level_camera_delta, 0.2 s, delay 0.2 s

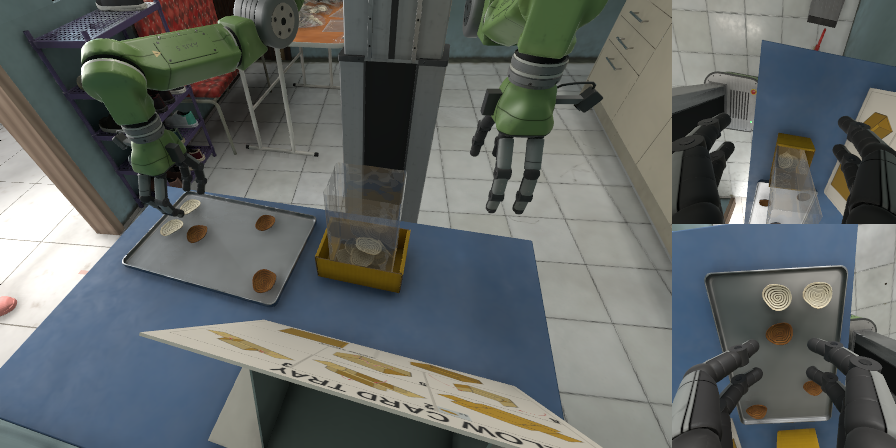R -336 444 502, 1 100 1, 34 -1 94, 53, tips 18 -35 147, 18 34 147, -18 34 146, -18 -34 146. L 234 339 411, 0 100 0, -11 0 -99, 120, tips 19 68 146, 18 -68 147, -18 -68 147, -18 68 146. Base. Camera 555, -4 73 68, 100 5 0

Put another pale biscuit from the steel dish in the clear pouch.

R439566514499472501504t500498500i500502500m500502500r500498500 L500500500500500500501t500500500i500500500m500499500r500499500 B500500500
